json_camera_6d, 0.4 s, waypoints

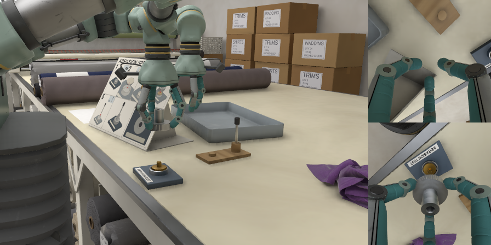R -61 -2 844, 0 97 23, 60 -18 78, 50, tips 0 -32 146, 29 16 146, -29 16 146. L 15 -50 1034, -1 97 23, 25 23 -94, 30, tips 0 23 146, 20 -11 146, -20 -12 146. Base. Camera 339, 1 -97 -23
{"right": {"position": [-0.061, -0.002, 0.844], "rotation": [-0.797, -0.142, 0.587, 0.604, -0.182, 0.776], "gripper": 0.050, "thumb": [0.000, -0.032, 0.146], "index": [0.029, 0.016, 0.146], "middle": [-0.029, 0.016, 0.146]}, "left": {"position": [0.015, -0.050, 1.034], "rotation": [0.969, -0.047, 0.245, 0.249, 0.226, -0.942], "gripper": 0.030, "thumb": [0.000, 0.023, 0.146], "index": [0.020, -0.011, 0.146], "middle": [-0.020, -0.012, 0.146]}, "base": [0.000, 0.000, 0.000]}

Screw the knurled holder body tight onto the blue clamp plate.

{"right": {"position": [-0.063, 0.049, 0.857], "rotation": [-0.797, -0.150, 0.585, 0.603, -0.180, 0.777], "gripper": 0.036, "thumb": [0.000, -0.011, 0.137], "index": [0.000, 0.000, 0.131], "middle": [0.000, 0.002, 0.132]}, "left": {"position": [0.015, -0.050, 1.034], "rotation": [0.969, -0.047, 0.244, 0.249, 0.227, -0.942], "gripper": 0.030, "thumb": [0.000, 0.024, 0.146], "index": [0.020, -0.011, 0.146], "middle": [-0.019, -0.011, 0.146]}, "base": [0.000, 0.000, 0.000]}
